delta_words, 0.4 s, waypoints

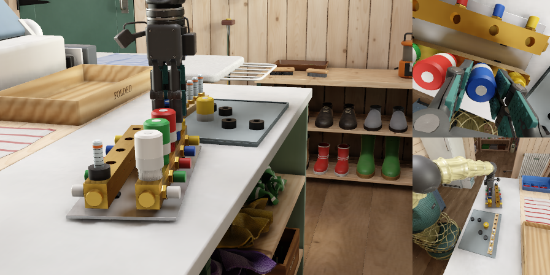R -68 242 1001, 1 100 -1, 11 1 99, 37. Camera 350, -1 28 96, 100 2 0

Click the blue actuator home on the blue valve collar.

R up 2 open 15
